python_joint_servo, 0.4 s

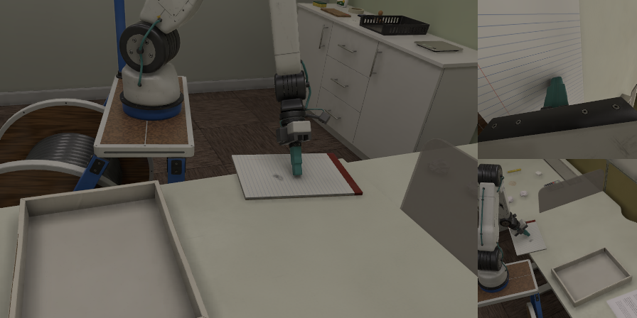R joints 21 30 137 -98 32 67, 609 -302 23, 6 -58 -81, 7 -81 59, 0. Camera 278 -1155 574, 17 84 -51, 99 -15 8
arm.servo_j([0.373, 0.520, 2.389, -1.702, 0.555, 1.172])
arm.gripper.move(0.000)

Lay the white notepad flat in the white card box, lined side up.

arm.servo_j([0.356, 0.527, 2.395, -1.704, 0.542, 1.177])
